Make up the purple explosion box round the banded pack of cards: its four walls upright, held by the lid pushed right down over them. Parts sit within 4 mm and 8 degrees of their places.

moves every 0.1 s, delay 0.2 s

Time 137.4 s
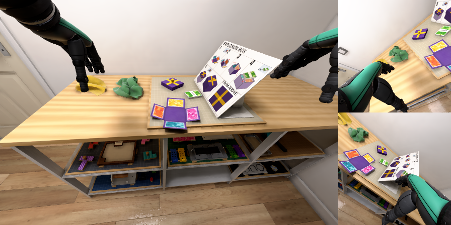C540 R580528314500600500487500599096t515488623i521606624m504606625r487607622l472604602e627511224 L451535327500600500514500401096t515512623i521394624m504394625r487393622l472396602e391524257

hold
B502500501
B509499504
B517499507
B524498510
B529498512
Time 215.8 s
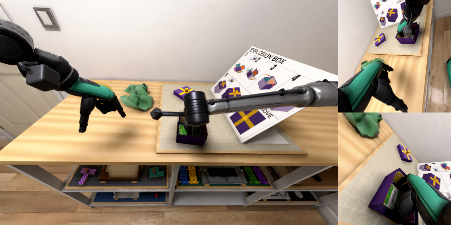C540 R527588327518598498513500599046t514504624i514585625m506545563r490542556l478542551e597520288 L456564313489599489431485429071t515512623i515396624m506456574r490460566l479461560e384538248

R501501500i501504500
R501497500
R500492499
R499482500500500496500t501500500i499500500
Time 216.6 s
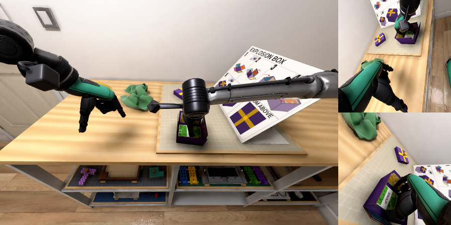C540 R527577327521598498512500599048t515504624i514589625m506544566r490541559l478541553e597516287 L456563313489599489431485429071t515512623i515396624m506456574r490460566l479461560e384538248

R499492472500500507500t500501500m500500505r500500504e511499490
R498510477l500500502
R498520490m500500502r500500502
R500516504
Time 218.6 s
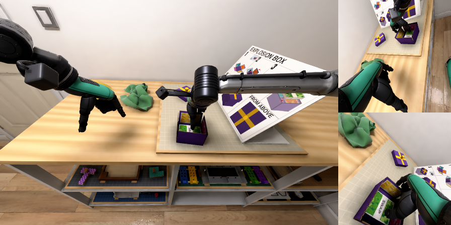C541 R528578332513599498511500599046t515505624i515589625m506544574r490541566l479539559e601518285 L456563312489599489431485430071t515512623i515396624m506456574r490460566l479461560e384538248

R500492501
R500485500
R499479495
R499474491
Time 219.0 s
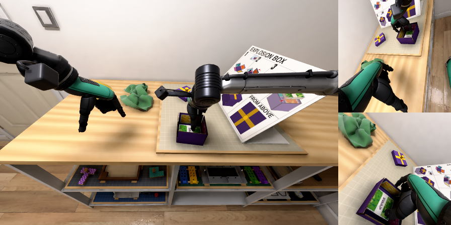C541 R528574330512599498511500599046t515505624i515589625m506544574r490541566l479539559e601517284 L456563312489599489431485430071t515512623i515396624m506456574r490460566l479461560e384538248

R499472489e501487494
R500482493500500500500
hold
R500500500
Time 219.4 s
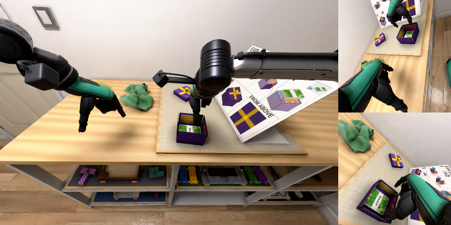C540 R528564327512599499511500599046t515505624i515589625m506544574r490541566l479539559e602513282 L456563312489599489431485429071t515512623i515396624m506456574r490460566l479461560e384538248

hold
hold
hold
hold
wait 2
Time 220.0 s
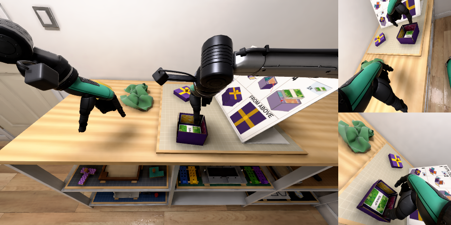C541 R528564327512599499511500599046t515505624i515589625m506544574r490541566l479539559e602513282 L456563312489599489431485430071t515512623i515396624m506456574r490460566l479461560e384538248

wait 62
Rt500498500i501503500m500500504
Rt500493501i503508501m499502521
Rt500487500i506512500m498522542
Rt500486498i506510499m500555543
Ri505508499m501552527
Ri503505499m502535508
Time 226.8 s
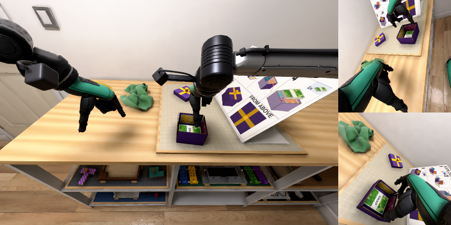C541 R528564327512599499511500599068t515494625i520599626m505555610r490541566l479539559e602513282 L456563312489599489431485430071t515512623i515396624m506456574r490460566l479461560e384538248

Rm501516500
hold
hold
hold
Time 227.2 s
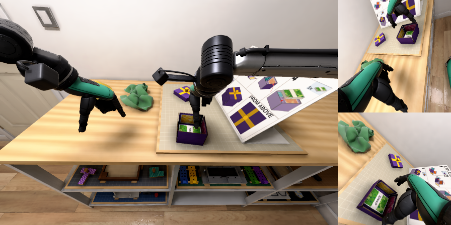C541 R528564327512599499511500599096t515488623i524606624m506605626r490541566l479539559e602513282 L456563312489599489431485429071t515512623i515396624m506456574r490460566l479461560e384538248

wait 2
R501500514500499501500t500506502i500496501m500499500
R502500531500497502500t500513502i500490501m500493500
R503501544500495502500t500516501i500486501m500489500
R503502551501495502500t500512500i500488500m500489500e496506506
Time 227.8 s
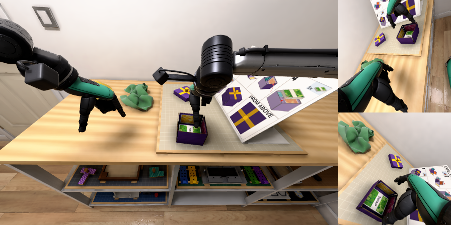C540 R528564331511599499510500599096t515491624i524602625m506605625r490541566l479539559e602514283 L456563312489599489431485429071t515512623i515396624m506456574r490460566l479461560e384538248

R504502554501495503500t500510500i500489500m500488500e492505508
R504501555501494503500t500511500i500489500m500488500e490504509
R504501555501494503500t500507500i500490500m500488500e486506511
R504502554501495503500t500505500i500496500m500494500e482507514
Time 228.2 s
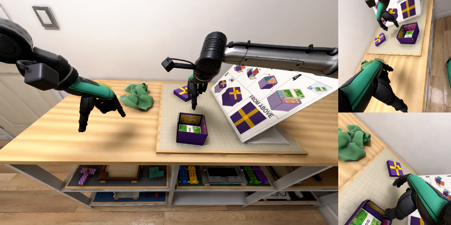C541 R529565353508600499503501600065t515508625i524586626m506590626r490541566l479539559e598516286 L456563312489599489431485429071t515512623i515396624m506456574r490460566l479461560e384538248

R504502554501495503500t500503500i500497500m500495500e479508515
R503501555501494503500t500501500m500499500e475510516
R503501555501494503500t501507499i500495499m500496499r500500499l500501499e469511517
R504502554501495503500t500501500i500499500m500499500r500500501l500500501e463512517
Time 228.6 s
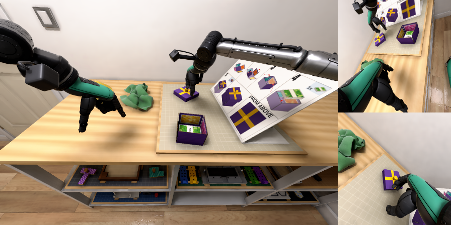C540 R531566377504600499494501600049t515515625i524578626m506580626r490541566l479539559e588520293 L456563313489599489431485429071t515512623i515396624m506456574r490460566l479461560e384538248

R503501545502496503500i500501500m500498500r500500501l500500501
R502502533502497502500
R501500518
R500499506
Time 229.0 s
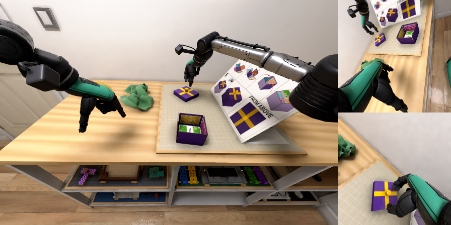C540 R532567397500600499487501599046t515517625i524577625m506578625r490540566l479539560e572525299 L456564312489599489431485430071t515512623i515396624m506456574r490460566l479461560e384538248

R500499501501500500500
hold
R500500500
hold
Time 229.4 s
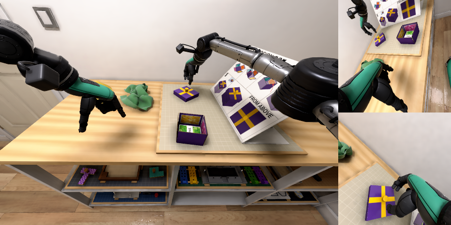C540 R532567401500600500486500599046t515516625i524578625m506578625r490540566l479539560e570525300 L456563313489599489431485430071t515512623i515396624m506456574r490460566l479461560e384538248

hold
hold
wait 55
R500515499t500501500i500499500m500499500
R501530499t500506499i500497499m500497499r500500499l500500499
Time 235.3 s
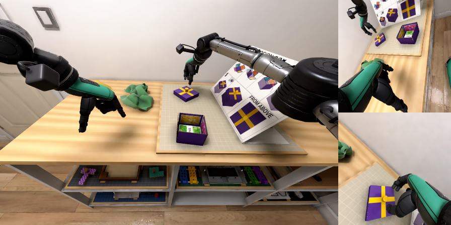C540 R532567401500600500486500599046t515516625i524578625m506578625r490540566l479539560e571525300 L456563313489599489431485429071t515512623i515396624m506456574r490460566l479461560e384538248

R501533500t500502500i500498500m500498500
R500526500t500504500i500498500m500498500
R499519499t500501500l501500500
R500513499t500502500m500499500
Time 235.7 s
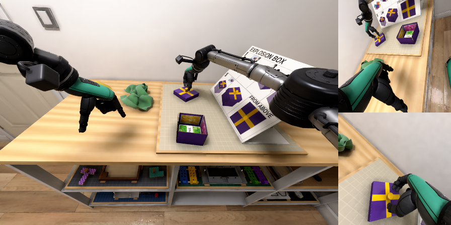C541 R533579401500600500486500599040t515520624i524575625m506575625r490540566l478539559e572531300 L456563312489599489431485430071t515512623i515396624m506456574r490460566l479461560e384538248

R500506500t501508498i500496499m500496499r500500499l500500499
Rt500501500i500500501m501500500r500500501l500500501
Rt500506499i500498500m500497500r500500499l500500499
Rt501511498i500495499m500495499r500500497l501500498
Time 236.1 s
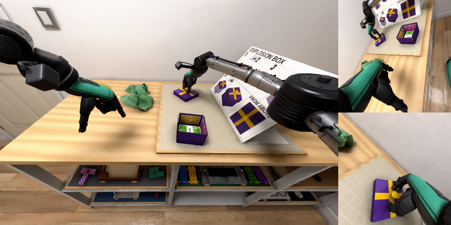C540 R533583401500600500486500599034t515524624i524573625m506572625r490540565l479539559e572532300 L456563313489599489431485429071t515512623i515396624m506456574r490460566l479461560e384538248

Rt501510498
Rt500504500r500500497l501501497
Rt499490502i500502501m500504501r500500502l500500502
Rt499488502i500503501r500500502l500500502
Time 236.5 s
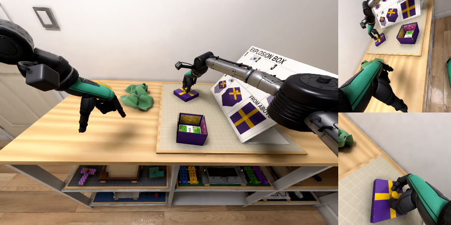C540 R533583401500600500486500599021t516532622i524569624m506568624r490540562l479539556e572532300 L456563313489599489431485430071t515512623i515396624m506456574r490460566l479461560e384538248

Rt499487502i500504501r500500502
Rt499489502i500503501r500500502l500500502
Rt499491501
Rt499492501i500499500l500500501
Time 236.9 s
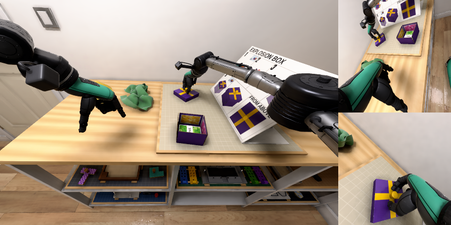C540 R533582401500600500486500599034t515523624i524573625m506572625r490540565l479539559e572532300 L456563313489599489431485429071t515512623i515396624m506456574r490460566l479461560e384538248

hold
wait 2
Rt500497500
hold
Rt500498500
